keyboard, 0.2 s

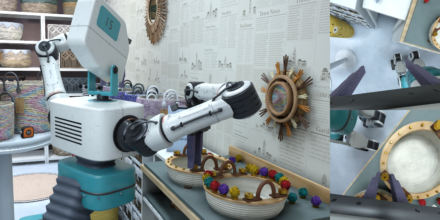R 111 365 1231, 0 100 0, 62 0 79, 31. L -238 118 1625, 0 100 0, 70 0 -71, 128. Base. Camera 1274, 0 14 99, 100 -2 0

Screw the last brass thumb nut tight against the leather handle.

R> q20
